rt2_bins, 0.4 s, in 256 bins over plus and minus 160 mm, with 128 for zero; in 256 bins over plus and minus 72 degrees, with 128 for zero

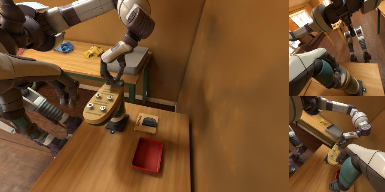R 485 -375 395, 0 0 -100, 17 99 0, 76, tips 21 10 154, 30 106 155, 6 106 154. L 545 -47 300, 2 2 -100, 89 45 2, 10, tips 22 -44 152, 33 -73 153, 9 -75 153. Camera 699 -571 632, -2 77 -64, 100 6 5

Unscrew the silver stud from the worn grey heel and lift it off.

0 128 128 128 128 128 128 92 128 128 128 128 128 128 128 128 128 128 128 128 128 128 203 255 128 128 128 128 128 128 128 128 128
